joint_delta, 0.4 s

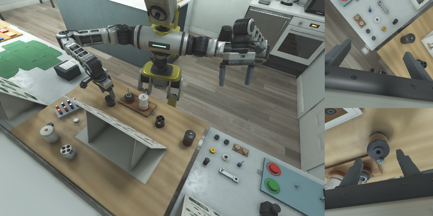R joints 85 64 -85 122 98 -93 -96, 336 -232 87, -15 7 -99, -43 -90 0, 70. L joints 133 85 -88 127 -85 110 -121, 337 373 304, 45 16 -88, 34 -94 0, 110. Torso joints 380. Base. Camera 901 140 704, -65 -7 -75, -19 98 7

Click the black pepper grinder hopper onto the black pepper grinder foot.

R465500484498461533501500 B500500500
